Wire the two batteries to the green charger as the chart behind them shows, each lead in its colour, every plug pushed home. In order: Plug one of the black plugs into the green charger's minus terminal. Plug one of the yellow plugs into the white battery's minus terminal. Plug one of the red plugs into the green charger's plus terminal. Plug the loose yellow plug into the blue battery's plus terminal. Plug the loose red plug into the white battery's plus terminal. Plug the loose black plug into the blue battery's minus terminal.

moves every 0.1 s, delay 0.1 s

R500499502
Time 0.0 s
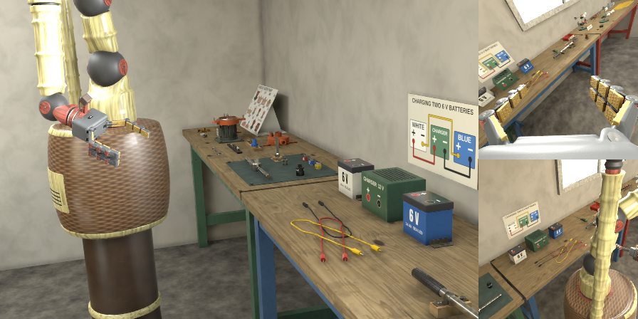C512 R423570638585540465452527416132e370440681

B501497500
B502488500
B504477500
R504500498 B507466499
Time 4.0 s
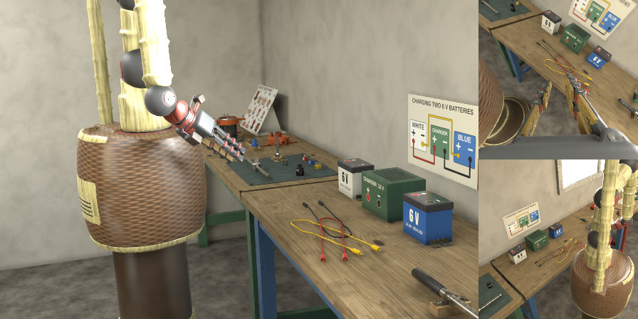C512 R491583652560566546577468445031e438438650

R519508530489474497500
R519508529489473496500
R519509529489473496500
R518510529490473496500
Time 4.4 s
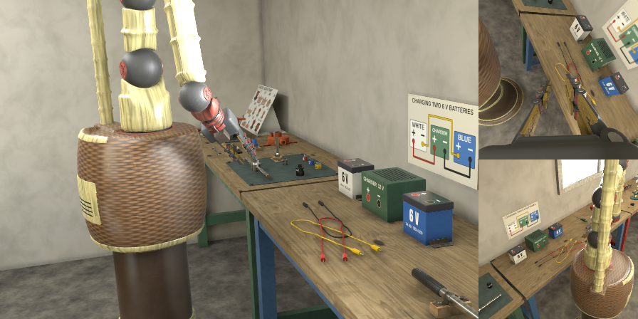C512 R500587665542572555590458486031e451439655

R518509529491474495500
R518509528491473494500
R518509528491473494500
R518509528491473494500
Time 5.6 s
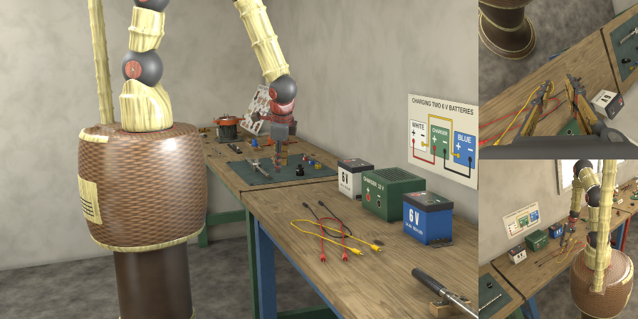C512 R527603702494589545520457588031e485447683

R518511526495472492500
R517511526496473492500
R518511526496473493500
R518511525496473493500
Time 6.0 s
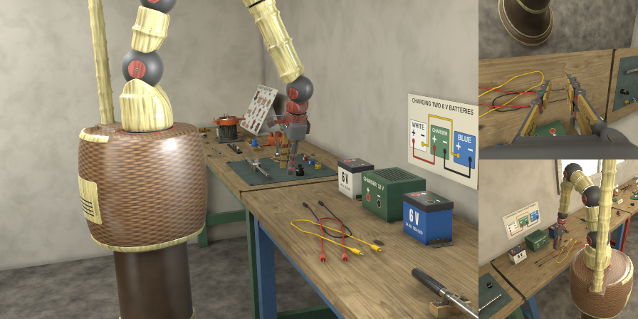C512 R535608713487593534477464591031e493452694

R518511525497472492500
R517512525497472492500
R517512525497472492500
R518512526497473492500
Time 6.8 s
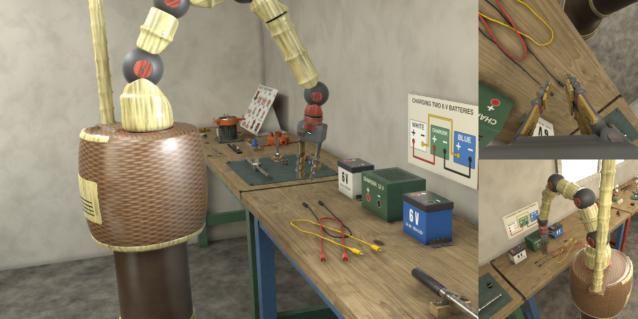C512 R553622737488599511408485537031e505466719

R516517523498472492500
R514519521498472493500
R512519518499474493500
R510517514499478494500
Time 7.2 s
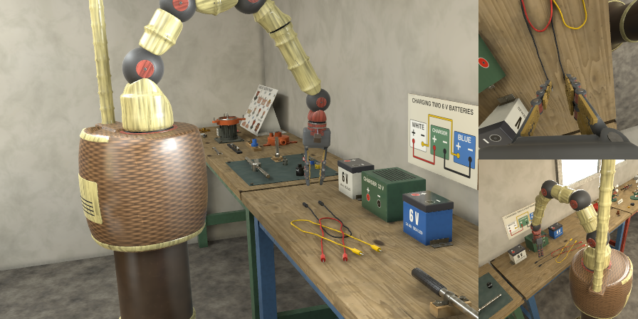C512 R560630746495600504400495497031e508474728

R506513509500485496500
R503508505500491497500
R501502502500496498500
hold
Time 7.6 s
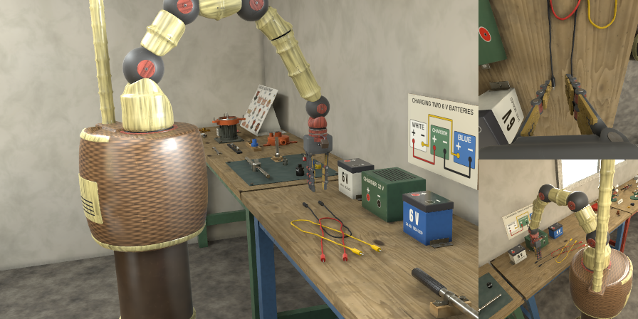C512 R563635749499600503402499481031e509477730

hold
hold
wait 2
R498498499
R497497499
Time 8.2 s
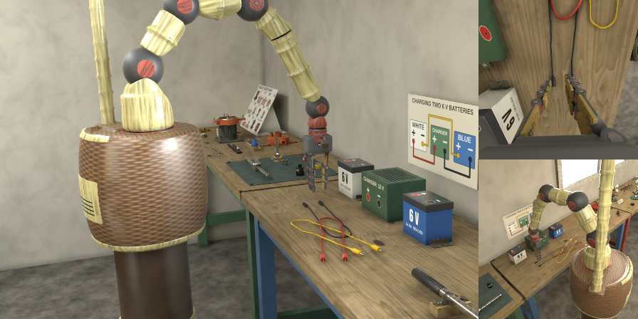C512 R563635749499600503402500481031e509477730

R498497499
hold
hold
hold
R500502501500499500492
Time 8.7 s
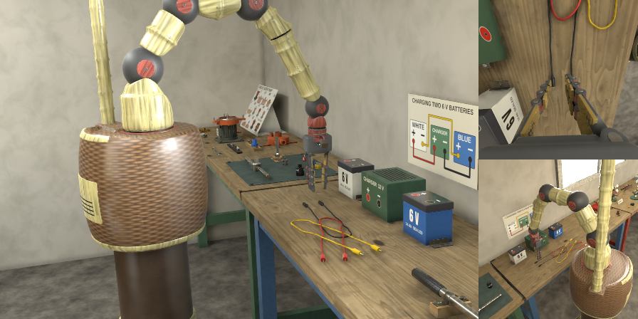C512 R563634749499600503402500481031e509477730

R502507503
R505515505
R508520506
R506523505
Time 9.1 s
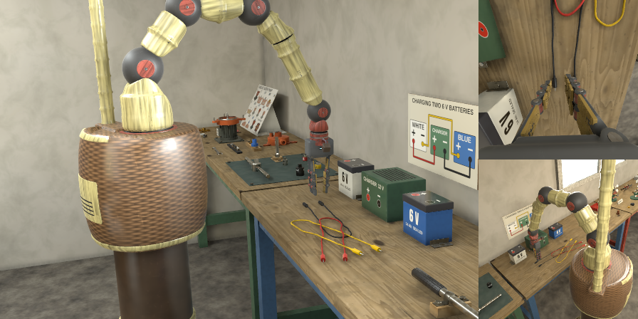C512 R564640750498600503402499480028e510481731

R504522504
R501517502
R499512500
R498506499
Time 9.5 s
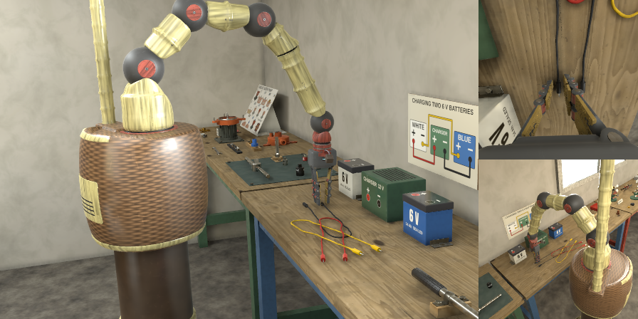C512 R567649752499600503402499480023e514491733

R498503499
R499500500500500499500
hold
hold
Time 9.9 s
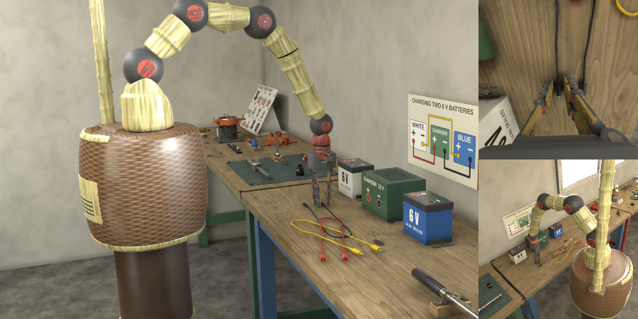C512 R566651752499600503402500480023e514492733

R499499500501500500477
hold
hold
hold
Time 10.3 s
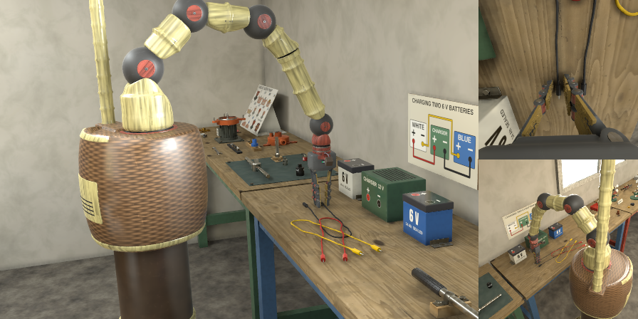C512 R566651752499600504402500480022e514492733

hold
hold
hold
hold
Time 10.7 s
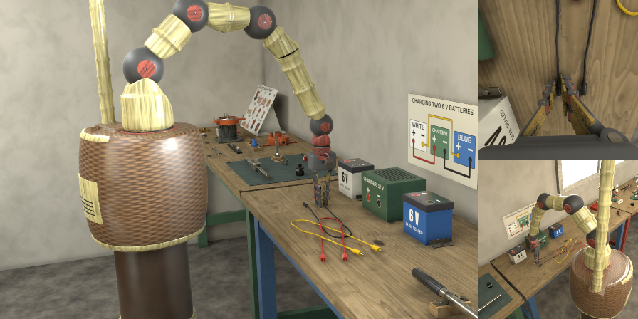C512 R566651752499600504402500480011e514492733

hold
R499495500
R499492500
R499487500500502500500
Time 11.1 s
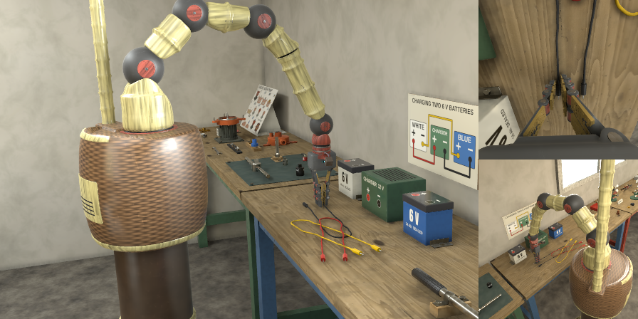C512 R566650752499600504402500480011e514492733

R499482499499505500500
R501478497499510500500
R501477494500514500500
R502479489500516500500
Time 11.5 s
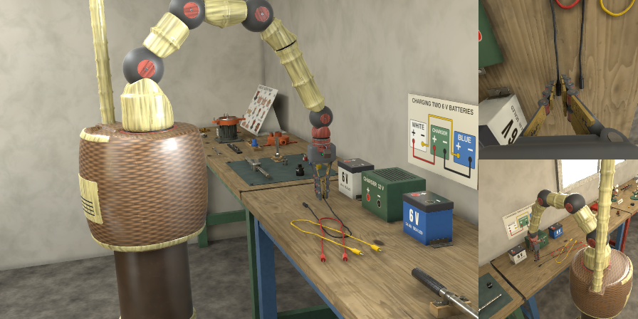C512 R567641750500600503400500494011e512484731

R504482485500517500500
R506487481500518500500
R507491478500518500500
R508494476500518500500
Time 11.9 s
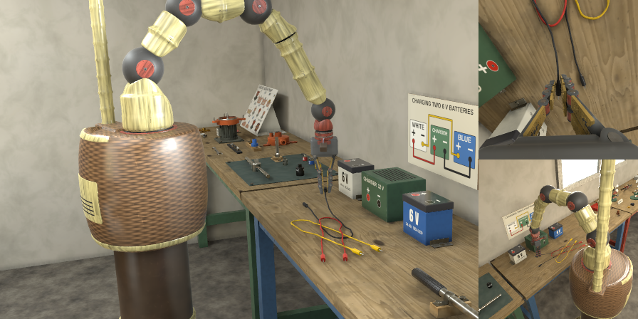C512 R569636744501600504401500517011e511480728

R508495476500518500500
R507496477499518500500
R507497477499519500500
R508498477499519500500
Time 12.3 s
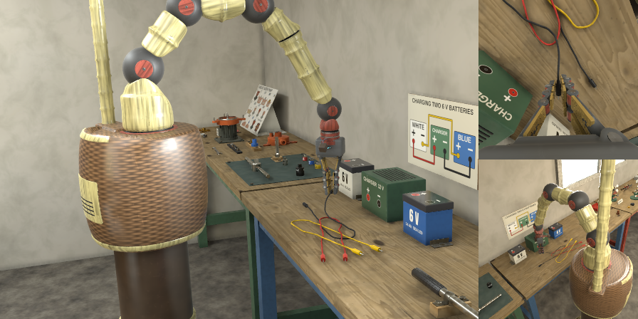C512 R573635733502600503410500543011e513479721

R509498477500518500500
R510499478500518499500
R510499477499518499500
R509500478499518500500
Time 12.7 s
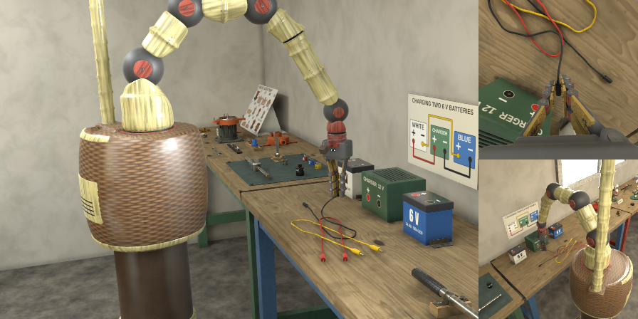C512 R577635723503600503426500567011e515480715

R510500478500518500500
R511501479500518499500
R512501479500518499500
R513503481499518500500
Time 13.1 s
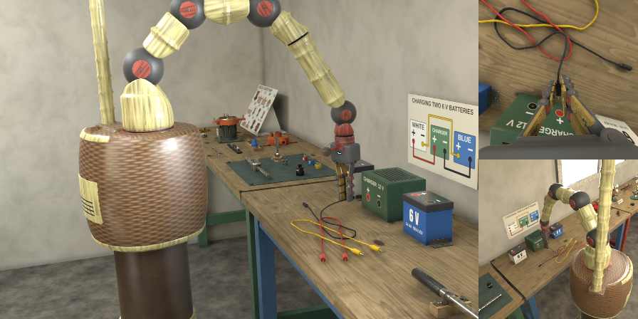C512 R582636713503600502447500585011e517483709

R515503483499518500500
R514505487500516500500
R513504491500514499500
R509502495500510499500
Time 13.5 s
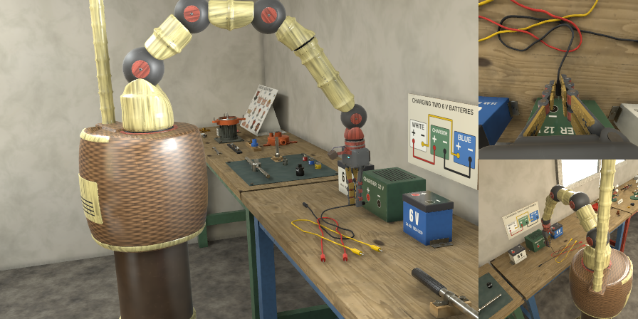C512 R590639706503600501472500596011e520489705

R505501498499506499500
hold
hold
hold
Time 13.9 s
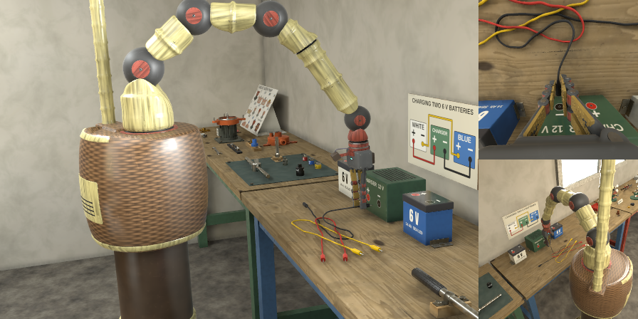C512 R592640705504600500478501597011e521490705

R499498500501500500500
hold
hold
hold
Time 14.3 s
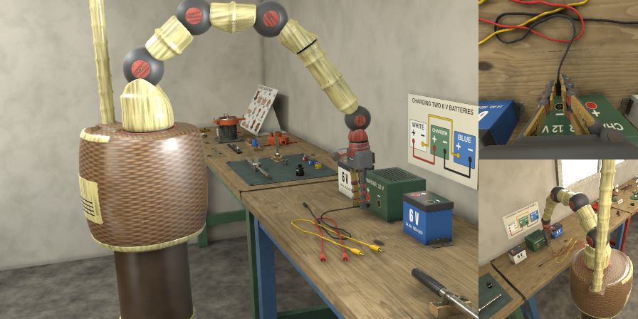C512 R592640705504600501478500597011e521490704

R500498501
R502498502
R503498502
R503498501500499501500
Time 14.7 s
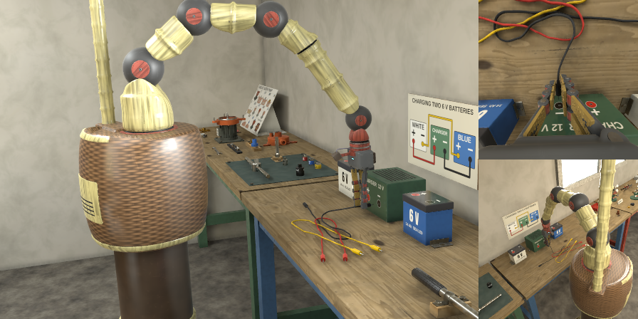C512 R593640706504600501478500597011e521491705

R503498501
R503498501
R503498501
R503498502
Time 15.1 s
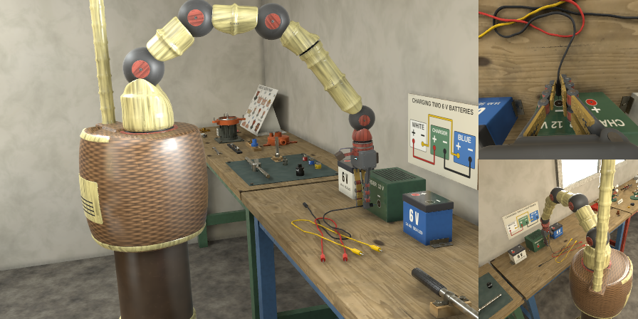C512 R595640706503600501477500597011e522492705

R503498502
R504498501
R505497501
R504497501
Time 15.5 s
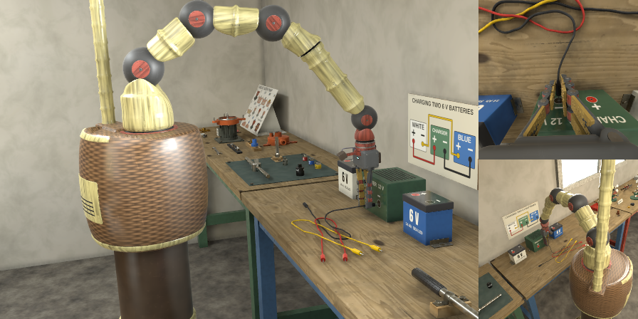C512 R597640707503600501477500597011e523494705

R503498501500500499500
R504499501
R505498501
R505498501500500499500
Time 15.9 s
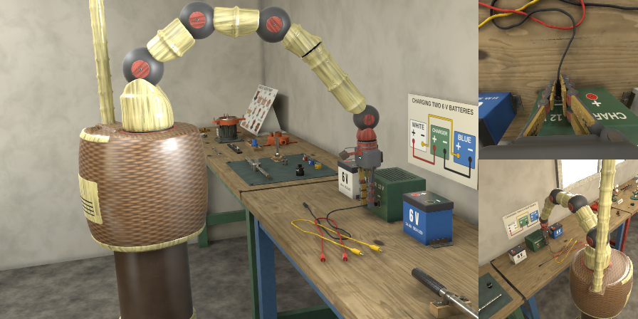C512 R599640707503600501477500597011e523495705

R505498501500500498500
R506497501
R507497501501500498500
R508497502
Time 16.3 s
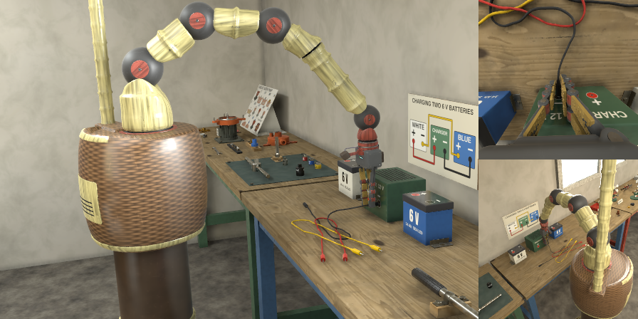C512 R600640707504600502476499597011e524496705

R508496502500501497500
R508496502
R509496502500500497500
R511495502501500496500
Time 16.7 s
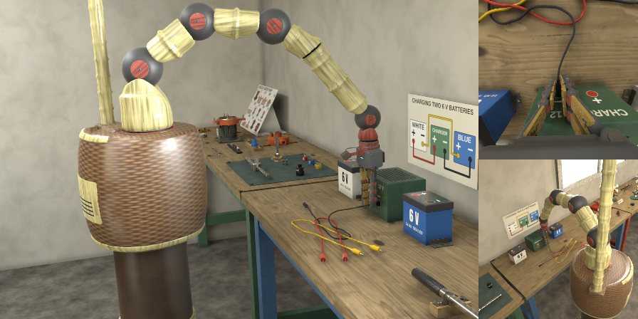C512 R600640708504600501477500597011e524496706

R513495502
R515495503
R516495503501501495500
R516494503
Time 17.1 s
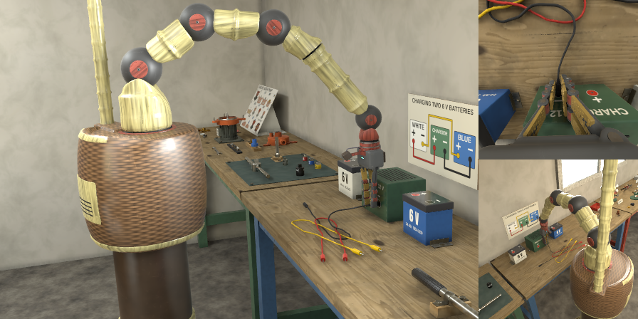C512 R601640708504600502477499597011e525497705

R499498500500500500500
hold
hold
R499499501500500499500
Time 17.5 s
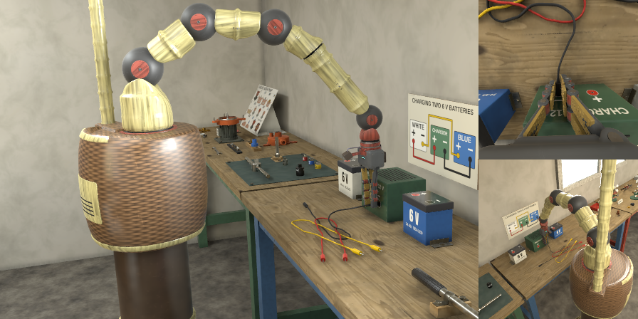C512 R601640708503600502477499597011e525497705

hold
hold
R498499500
R497499500
hold
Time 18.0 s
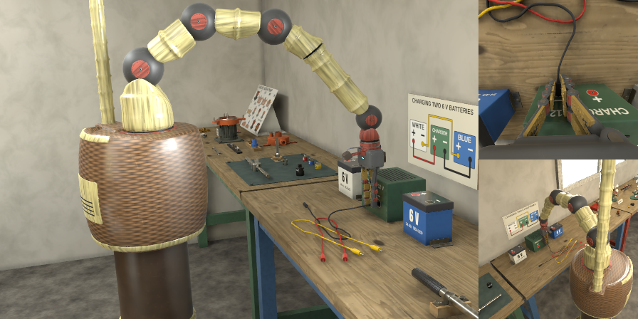C512 R601640708504600502476499597011e524496705

hold
hold
R497498500500500500520
hold
hold
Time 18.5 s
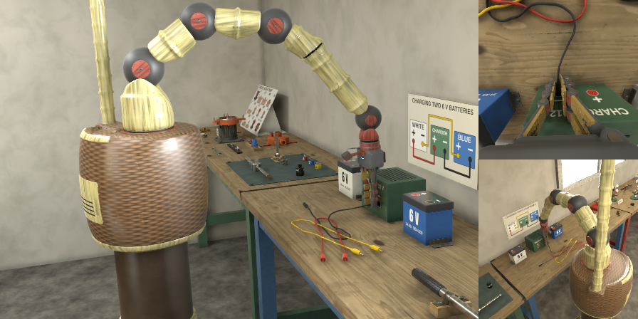C512 R601640708505600502476499597011e524496705

hold
hold
hold
hold
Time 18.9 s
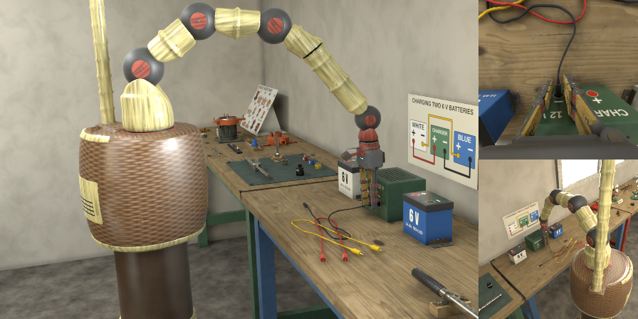C512 R601640708504600502476499597031e524496705

hold
R498497500
R497494500
R496488499500501500500
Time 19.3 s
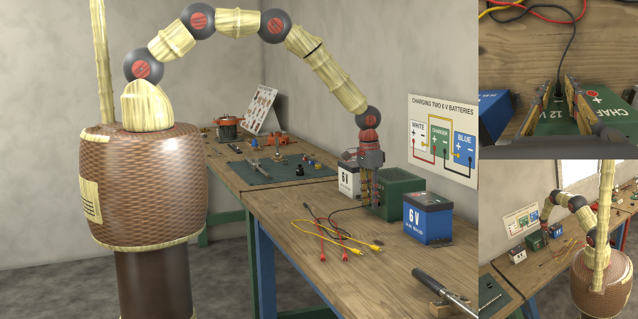C512 R600639708504600502476499597031e524495705

R493482498500503500500
R490478494500505500500
R487476489500509500500
R485479483500513501500
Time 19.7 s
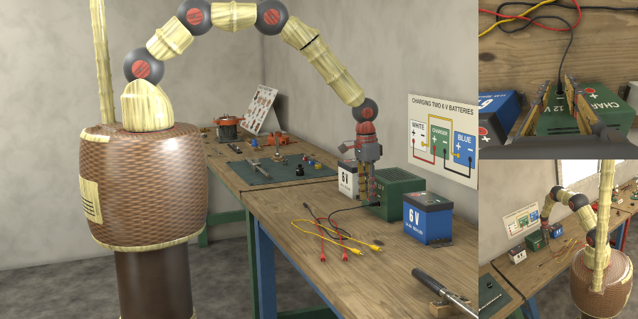C512 R598633706505600502482499598031e522489705

R483484476500515501500
R484490471499517501500
R485494468499517501500
R485497467500517500500
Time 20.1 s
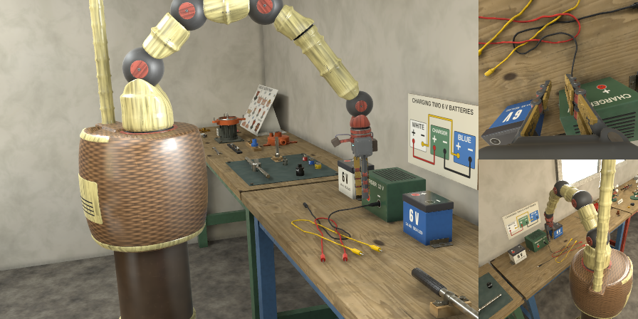C512 R591627695504600501506499600031e518481699

R486498466500517500500
R487499466499517500500
R486500467499517501500
R486501467500517501500
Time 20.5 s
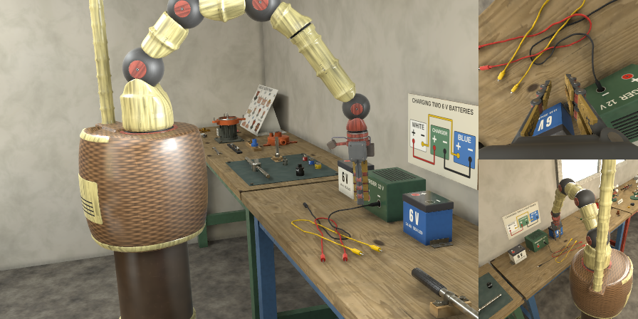C512 R586627680504600500531499595031e515479691

R487501466500517500500
R486502466499517500500
R487501466499517500500
R487502467499517500500
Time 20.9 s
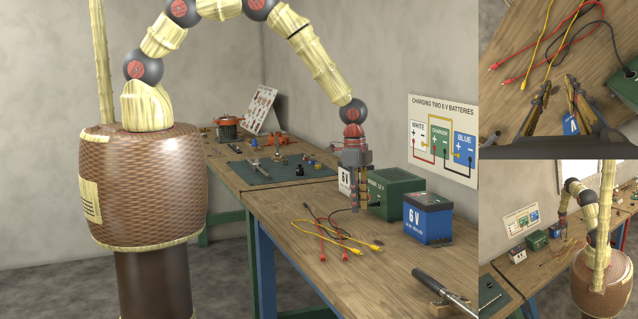C512 R580629665503600499555499584031e513478683

R487504467499517500500
R487506467499517501500
R488506467499517501500
R489508470500516500500
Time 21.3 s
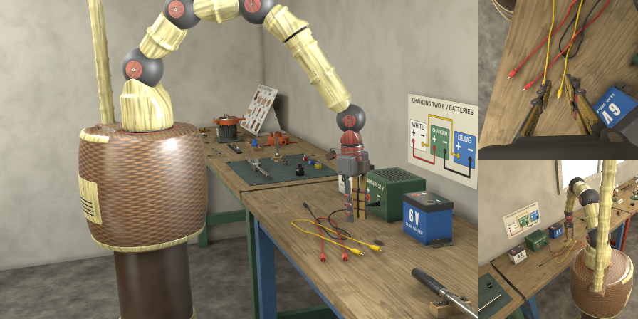C512 R575632650502600498575500567031e511480674

R490509475500514500500
R492508482499511500500
R495506489499508500500
R496503495
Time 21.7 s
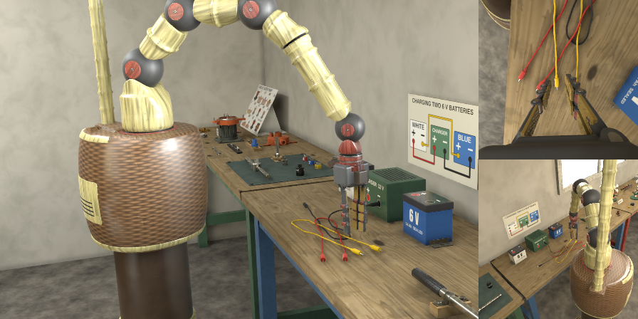C512 R572636640501600497586500551031e511484667

hold
R499498500
hold
hold
R499501500500500499487
